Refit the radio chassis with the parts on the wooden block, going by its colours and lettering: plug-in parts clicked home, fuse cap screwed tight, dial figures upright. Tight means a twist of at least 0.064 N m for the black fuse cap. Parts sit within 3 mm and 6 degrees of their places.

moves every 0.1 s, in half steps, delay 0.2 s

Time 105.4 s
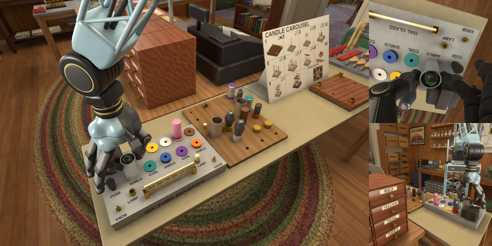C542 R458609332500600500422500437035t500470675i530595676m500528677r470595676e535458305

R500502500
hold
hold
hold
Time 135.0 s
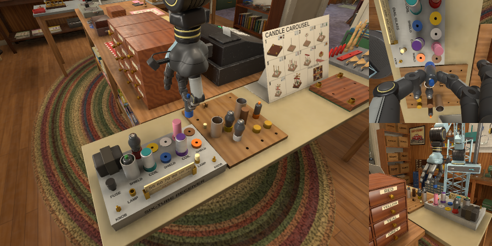C542 R495584360500600503461498592017t500480675i530599675m500520677r470599675e553440292

R444544442500498500500
R457568457
R472586473498498500500
R487580484
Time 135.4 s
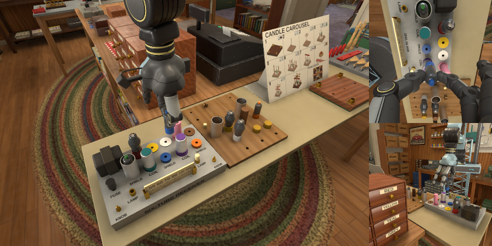C542 R483591347500600503460497591017t500480675i530599675m500520677r470599675e545443289

R497560494
R500532498
R502512500
hold
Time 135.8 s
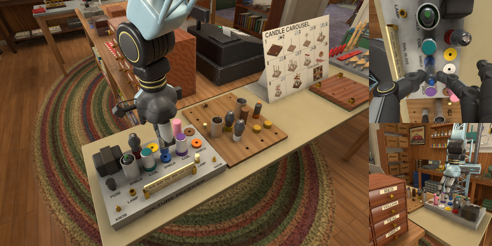C542 R481604345500600502459498591017t500480675i530599675m500520677r470599675e539448293

hold
hold
R500502500502500502500
R500506500
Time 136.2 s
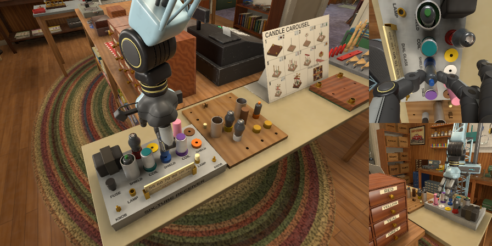C542 R481604345499600502459498591017t500480675i530599675m500520677r470599675e539448293

R500510498502500500500
R500512500
R500514500
R500514500
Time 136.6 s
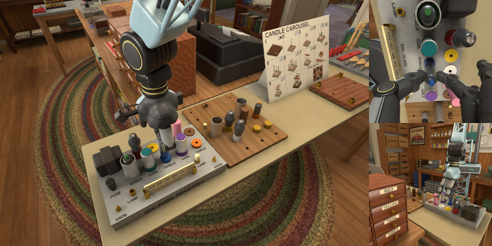C542 R481606345499600503459497591017t500480675i530599675m500520677r470599675e538449293

R500516500
R500518500
R500518500
R500524500
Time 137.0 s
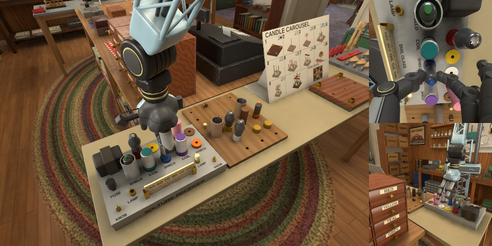C542 R481608345499600504459496591017t500480674i530599675m500520677r470599675e537450294

R498524502
R498522502
R498510502
R498500502
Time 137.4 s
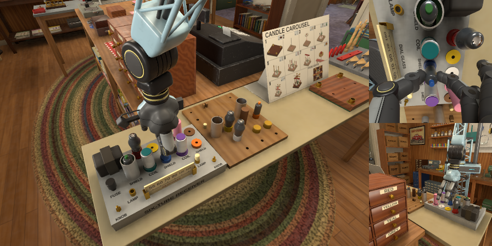C542 R481609345499600504459496591017t500480674i530599675m500520677r470599675e536450294

R498498502
hold
hold
Rt500519492m500471487
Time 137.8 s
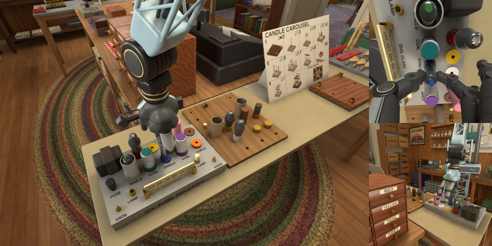C542 R481609345499600504459496591017t500479675i530599675m500519677r470599675e537450293

R498498500t500501500m500499500
Rt500499500m500500501
R498498500m500500499
Rt500500499m500500499
R500496500t500500499m500500499
R500484500t500497499i500502499m500504500r500502499
R500468500t500494500i500513492m500507500r500513492
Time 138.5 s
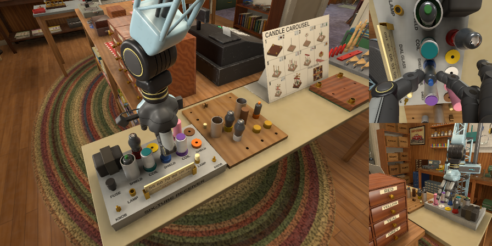C542 R481608345499600504459497591023t500476675i530599675m500522677r470599675e537450293

R502440502t500493501i500515491m500507501r500515491
R507420505t500496501i500514491m500503501r500514490
R516420511t500495501i500511492m500504501r500511491
R528442521t500493500i500510491m500506500r500510492
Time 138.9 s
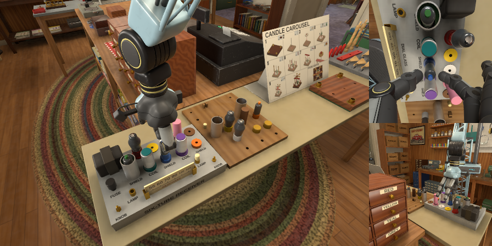C542 R482597345499600504459496591035t500470675i530614666m500529678r470614666e542445290

R543476533t500491500i500506495m500508500r500512490
R559504544498500498500i500505496
R574524555i500505496r500505496
R581534562i500504496
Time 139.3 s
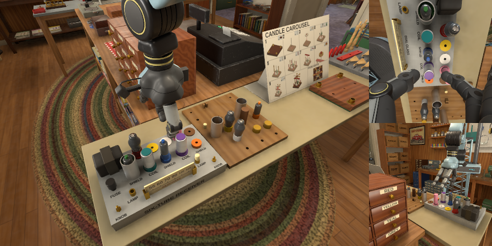C542 R490591351499600503459497591050t500463676i530621661m500536678r470623658e549441290

R586538565498500500500
R590538564
R590536566498500498500
R588536565498500498500
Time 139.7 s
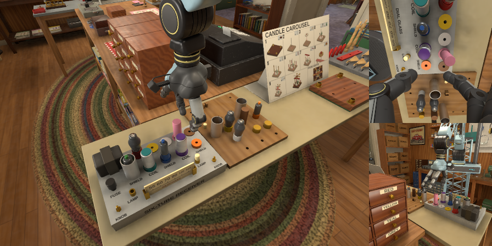C542 R507598364499600502459498591053t500461676i530624657m500537678r470624657e554443300

R579538560
R567538550
R543534533
R519526515
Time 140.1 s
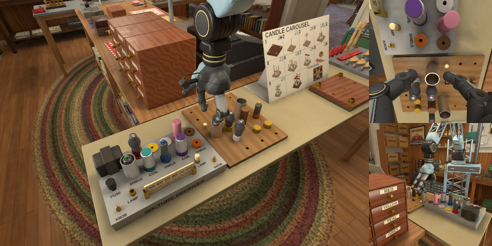C542 R523605376500600500459500591053t500461676i530624657m500537678r470624657e558447311

R505516503
hold
R502500500500500500500
hold
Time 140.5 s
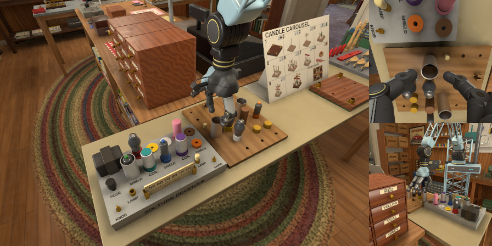C542 R525609378500600500459500591053t500461676i530624657m500537678r470624657e558449314

R500500500
R498506500
R500518500
R500528500
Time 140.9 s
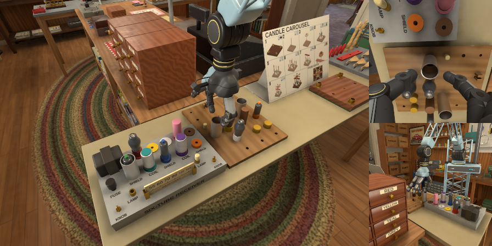C542 R525609378500600500459500591053t500461676i530625657m500537678r470624657e558450314

R500534500
R500528500t500503500m500496500
R500520500t500507500m500493500
R500510498t500510500m500490500
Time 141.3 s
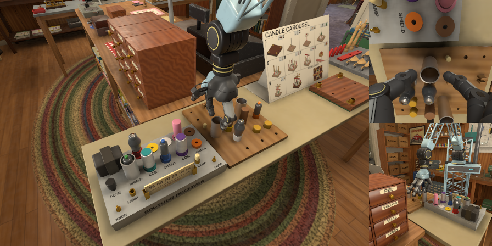C542 R525615378500600500459500591052t500461676i530625657m500536678r470624657e556453317

R500504498t500511500m500495500
Rt500504500m500495500
Rt500502499i500499501m500493498
Rt500508497i500495505m500481494r500496503
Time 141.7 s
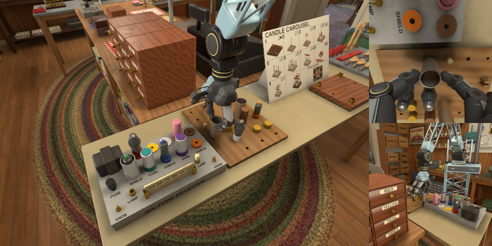C542 R525617378500600500459500591038t500469676i530625657m500530679r470624657e556453318

Rt500516494i500493506m500472489r500493506
Rt500519494i500493506m500471489r500492506
R500498500t500519494i500492506m500471489r500492506
R500486500i500492506r500492506
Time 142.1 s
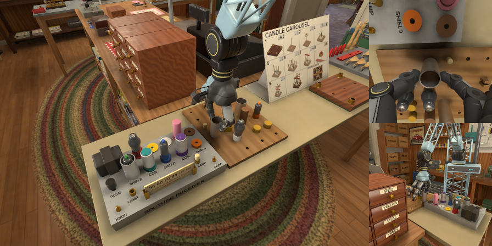C542 R525617378500600500459500591035t500469675i530618662m500527678r470618662e556454318

R498472498i500492506r500492505
R495448495i500492505r500492505
R488428490i500492505r500492505
R474414481r500492505
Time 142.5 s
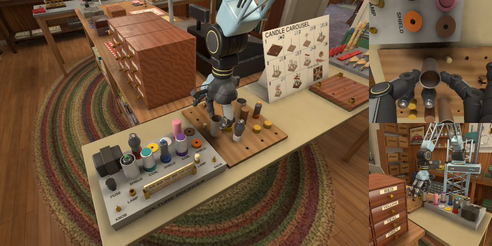C542 R525613378500600500459500591035t500469675i530611668m500527678r470609668e557451315

R457412469i500494503r500492505
R443424458
R434436452i500496502r500496502
R426450445i500495502
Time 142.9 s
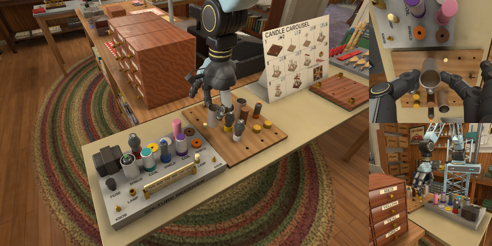C542 R519596373499600501459499591035t500469675i530602673m500527678r470600674e559442303

R420460442
R417470439
R417474439t500519494i500497501r500499500
R415480439
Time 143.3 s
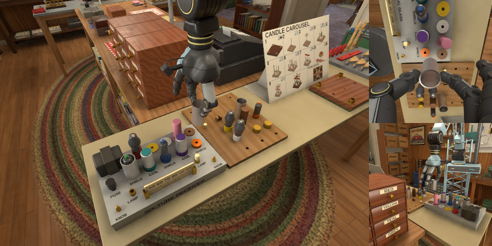C542 R502586361500600501459500591035t500469675i530596675m500527678r470597676e556439294

R419486440r500498500
R429496448
R445504460
R469512475
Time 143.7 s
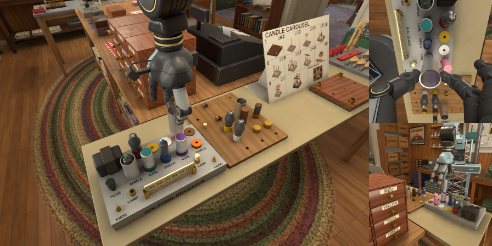C542 R487583350500600501459500591035t500469675i530594676m500527678r470595676e550440288

R486516490
R498512498
R500506500500500502500
hold
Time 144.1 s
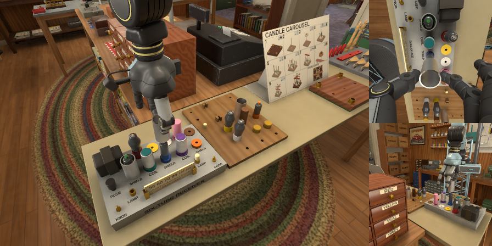C542 R481585345500600500459500591035t500469675i530594676m500527678r470595676e547441288

hold
hold
R500502500
R502506500498500498500
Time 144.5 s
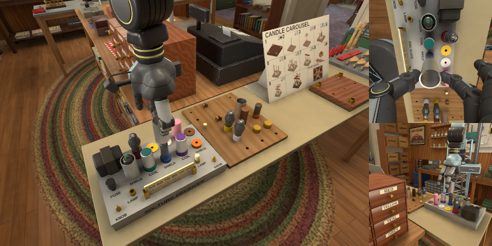C542 R481586345499600501459499591035t500469675i530594676m500527678r470595676e548441287

R502524500
R500542502
R500558500
R500566500
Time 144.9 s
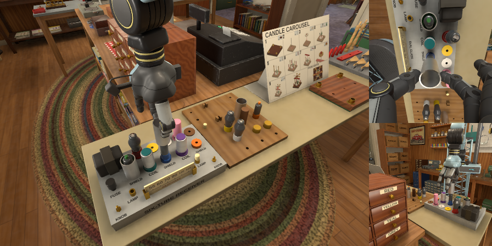C542 R481590345500600500459500591035t500469675i530594676m500527678r470595676e545443290

R500564500
R500554500
R500538500
R502526500
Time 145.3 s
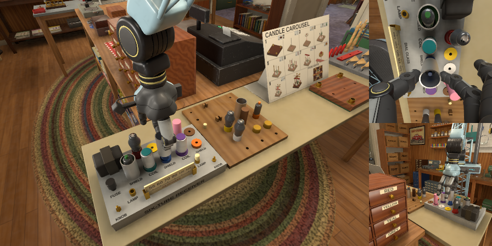C542 R481604345500600499459501591035t500469675i530594676m500527678r470595676e540448294

R500518502
R500514500
R500514500
R500512500
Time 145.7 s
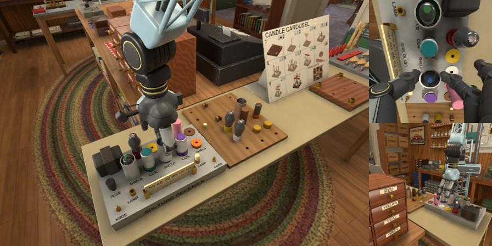C542 R481608346500600500459500591035t500469675i530594676m500527678r470595676e538450296

R500510500
R500508500
hold
hold
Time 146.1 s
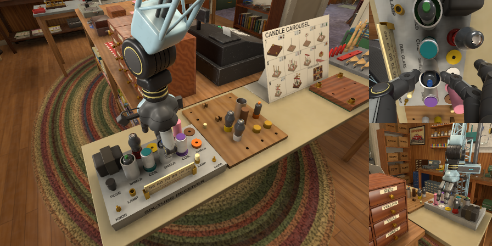C542 R481610346500600500459500591035t500469675i530594676m500527677r470595676e537452296

Rt500514496m500478493
Rt500505499m500492498
Rt500499500m500500501
R500500500m500501500
Rt500499500
Rt500499500m500500499
Rt500497500i500502499m500503500r500502499
Rt500495500m500504500
R500500500t500496500
Rt500498500i500513493m500503500r500513494
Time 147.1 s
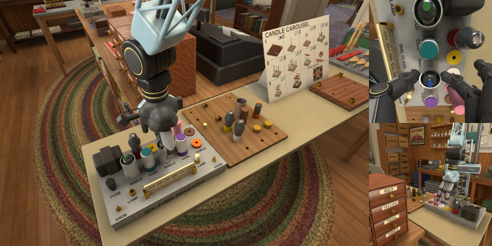C542 R481610346500600500459500591042t500466676i530595676m500531678r470595675e537452296

Ri500517491m500502500r500520489
R500498500t500498500i500521487m500503500
R500494500i500517488m500503500r500515489
R500482500i500512491r500510492
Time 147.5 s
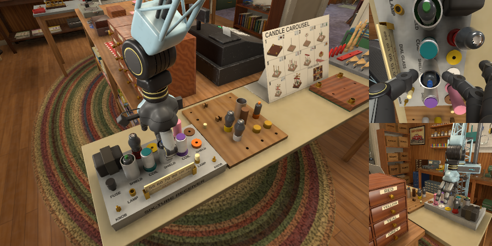C542 R481610346500600500459500591048t500463676i530609669m500534678r470611668e537452296

R500466500r500508493
R502438502t500499500i500503497
R507414503t500501500m500498500
R516408509500502500500t500505500m500495500
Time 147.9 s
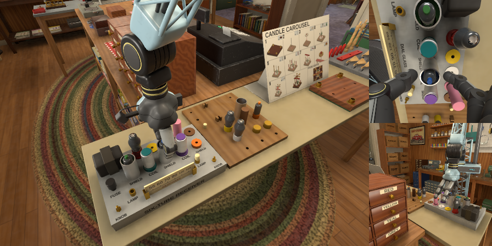C542 R481605346500600500459500591052t500462676i530624658m500537678r470623658e540448294

R528422517500506500500
R544456530500508500500m500495500
R560484539500510500500t500504500m500495500
R576508546498512498500i500500501m500496499r500500501
